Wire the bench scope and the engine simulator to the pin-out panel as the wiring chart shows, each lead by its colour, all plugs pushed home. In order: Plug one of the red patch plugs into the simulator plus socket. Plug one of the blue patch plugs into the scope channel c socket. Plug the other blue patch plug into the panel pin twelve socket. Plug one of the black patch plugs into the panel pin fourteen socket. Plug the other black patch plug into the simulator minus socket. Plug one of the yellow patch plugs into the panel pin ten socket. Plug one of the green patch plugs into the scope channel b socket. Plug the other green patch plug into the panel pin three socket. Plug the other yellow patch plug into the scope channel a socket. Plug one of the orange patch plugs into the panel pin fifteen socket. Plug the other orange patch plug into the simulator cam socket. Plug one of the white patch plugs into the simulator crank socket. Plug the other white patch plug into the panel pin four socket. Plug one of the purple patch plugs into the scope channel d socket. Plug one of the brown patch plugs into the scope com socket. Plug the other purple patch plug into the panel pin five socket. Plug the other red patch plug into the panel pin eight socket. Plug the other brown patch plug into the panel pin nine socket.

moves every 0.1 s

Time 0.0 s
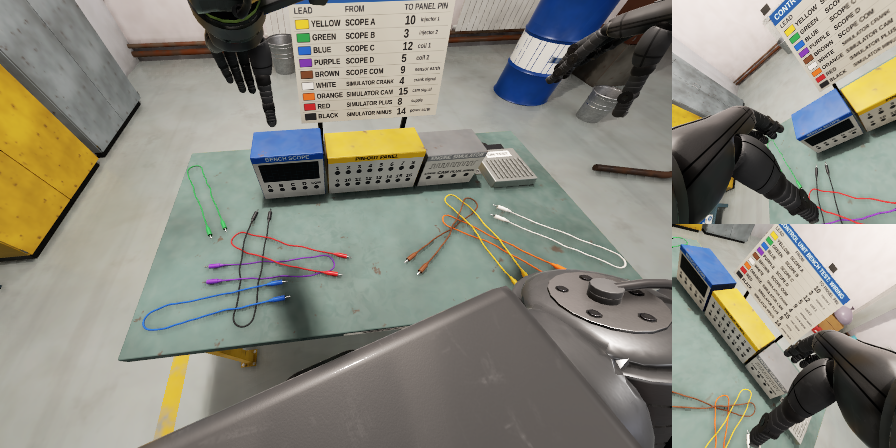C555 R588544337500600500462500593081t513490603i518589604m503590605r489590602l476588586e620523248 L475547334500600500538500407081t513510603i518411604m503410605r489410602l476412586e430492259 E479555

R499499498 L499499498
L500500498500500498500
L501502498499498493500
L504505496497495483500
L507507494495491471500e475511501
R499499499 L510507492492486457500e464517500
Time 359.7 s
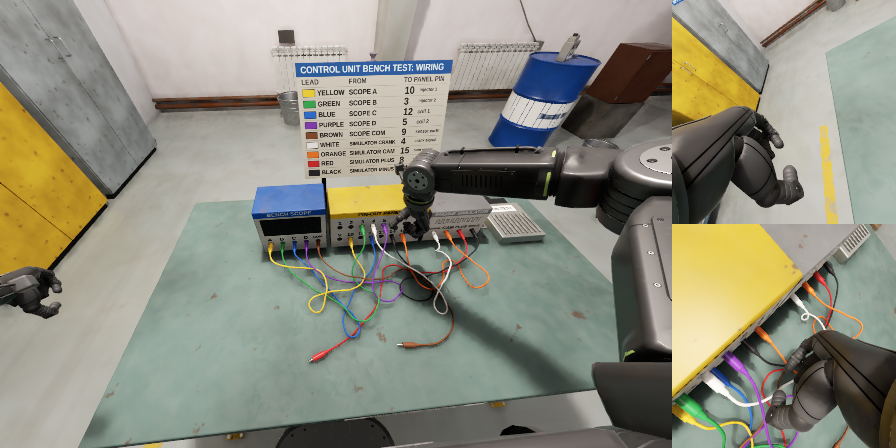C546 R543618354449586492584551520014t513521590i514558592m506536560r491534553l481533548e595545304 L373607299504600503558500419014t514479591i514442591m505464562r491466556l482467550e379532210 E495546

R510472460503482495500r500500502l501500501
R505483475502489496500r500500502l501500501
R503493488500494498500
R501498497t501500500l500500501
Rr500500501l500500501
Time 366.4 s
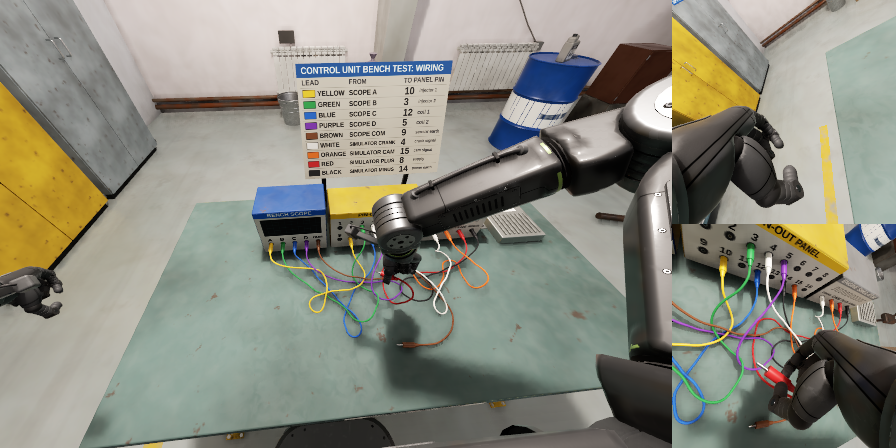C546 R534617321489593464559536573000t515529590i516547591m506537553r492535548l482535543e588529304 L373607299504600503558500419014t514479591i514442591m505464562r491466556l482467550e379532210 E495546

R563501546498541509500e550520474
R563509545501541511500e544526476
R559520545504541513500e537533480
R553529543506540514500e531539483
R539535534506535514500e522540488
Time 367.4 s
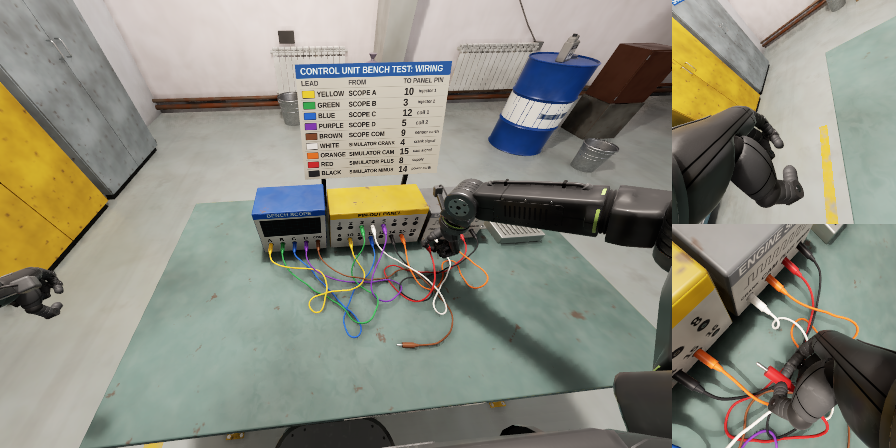C546 R563632352442582500581558508000t515529589i516547591m506537553r492535547l482535543e610552293 L373608299504600503558500419014t514479591i514442591m505464562r491466556l482467550e379532210 E495546

hold
hold
hold
R500500507502501500500
R498501515503502500500
R497501523504502500500
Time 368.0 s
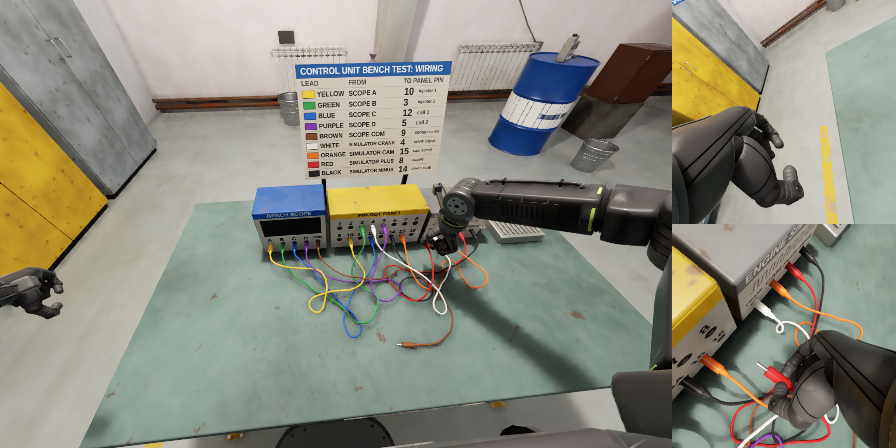C546 R563633355442581502581558509000t515529590i516547592m506537553r492536547l482535543e609552295 L373607299504600503558500419014t514479591i514442591m505464562r491466556l482467550e379532210 E495546

R496502526503502500500
R497501524503501500500
R498500519t502520488i505479482r500501500
R499499514
R499499510
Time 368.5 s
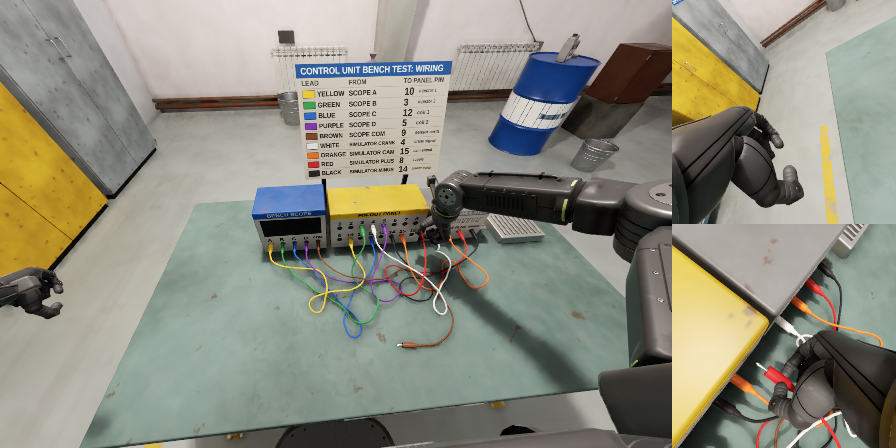C546 R562633364442581506581557509000t515529590i516547591m506537553r492536547l482535543e603554300 L373608299504600503558500419014t514479591i514442591m505464562r491466556l482467550e379532210 E495546

R499499508
R500500506
R500500506
R500499506
R499498506
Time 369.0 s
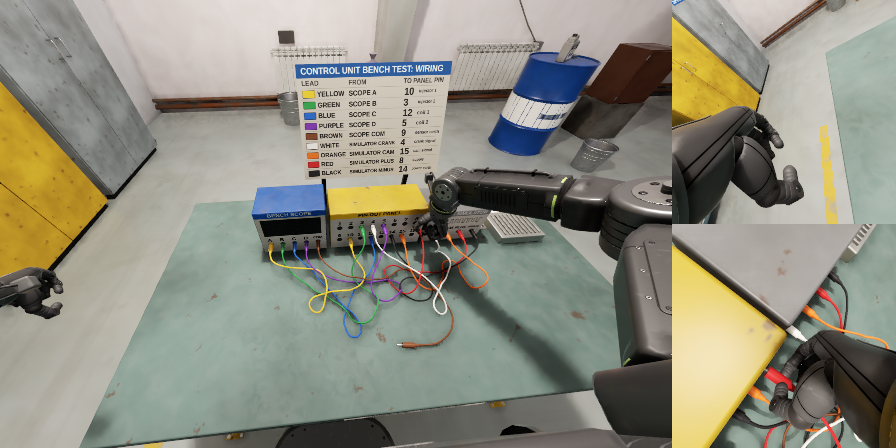C546 R561633368442581506581557509000t514529590i516547592m506537553r492536547l482535543e601555302 L373607299504600503558500419014t514479591i514442591m505464562r491466556l482467550e379532210 E495546

R499498506
R499499505
hold
hold
R499498503
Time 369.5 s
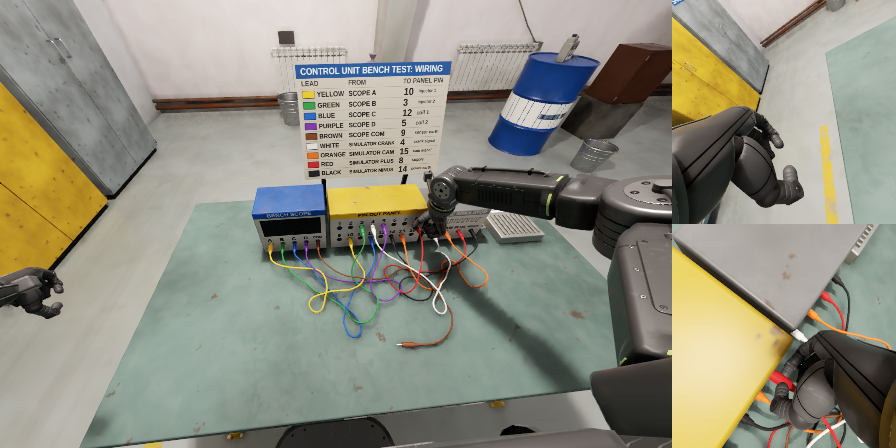C546 R561633369442581506581557509000t513530589i516547592m506537553r492536547l482535543e600555303 L373607300504600503558500419014t514479591i514442591m505464562r491466556l482467550e379532211 E495546

R498498505
R498498506
R497498506
R497499506
R497499506
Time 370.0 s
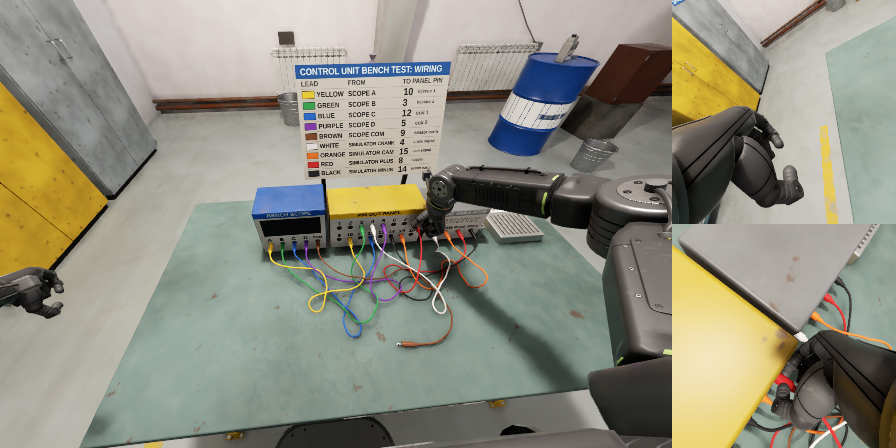C545 R560633371442581506582557509000t512530589i515547592m506537553r492536547l482535543e598555304 L373607300504600503558500419014t514479591i514442591m505464562r491466556l482467550e379532211 E495546

R497498506
R497497506
R498498507e495497503 Le501500500
Rt506520489
R498499504
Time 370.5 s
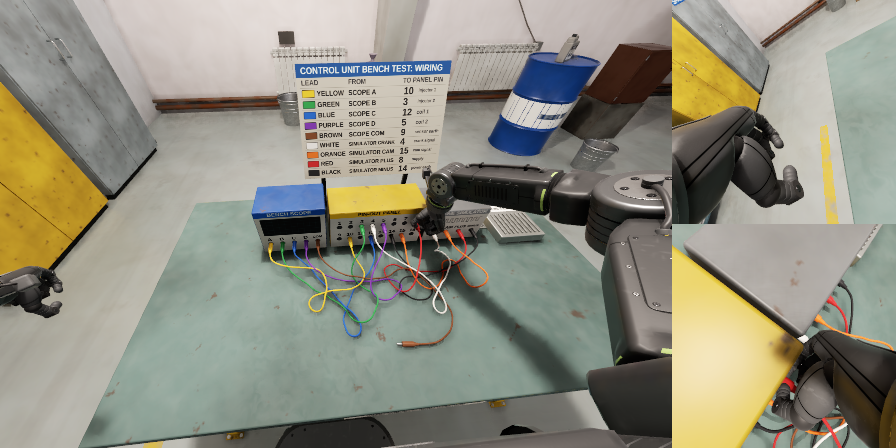C545 R560632372442581506582557509000t512530589i515547592m506537553r492536547l482535543e597554305 L373607300504600503558500419014t514479591i514442591m505464562r491466556l482467550e379532211 E495546

hold
hold
R499499501t505515492i504483487
R501500499t502506498i501493497
R501500498t500499500i500500501
R501499498i500501500
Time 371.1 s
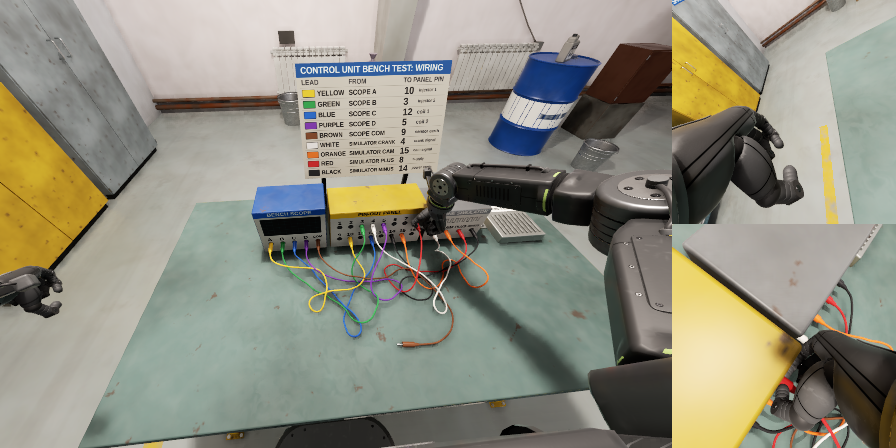C546 R561632371442581506581557509002t512528590i515547592m506537553r492536547l482535543e598554304 L373607300504600503558500419014t514479591i514442591m505464562r491466556l482467550e379531211 E495546

R504495497t500499499i500502499
R507490494500499501500t500498500i500502499
R512481486499495501500t500495500i499507499m500500501r500499501l500499501
R516474477498490502500t501493501i499509500m500499505r500500503
R518466464496485502500t502496501i499507500m500499506r500499504l500499502
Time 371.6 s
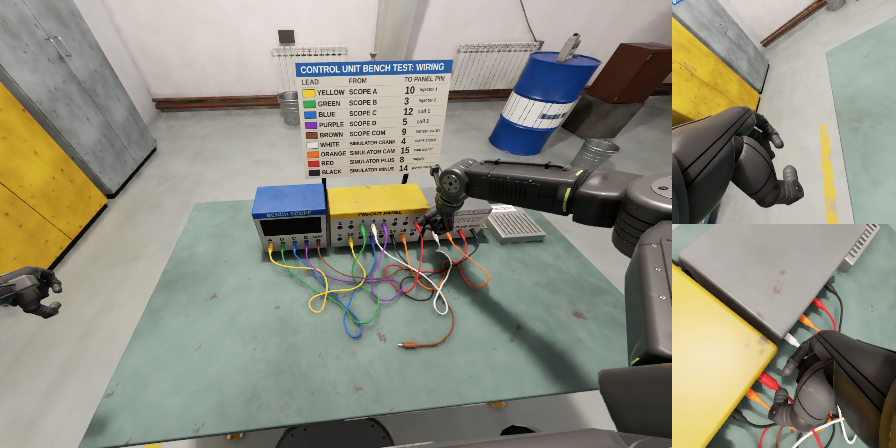C546 R564627367441581502580558513011t512523590i515555591m506537555r492536548l481535544e604551299 L373607299504600503558500419014t514479591i514442591m505464562r491466556l482467550e380531210 E495546

R517462454495482502500m500499506r500497504l501499505e533485465
R514464453495482502500m500500504r500498504l501499504e530487465
R510471460496485502500m499500503l500500503e522491472
R505483475497490502500r500500502l500500501
Rr500500502l500500501
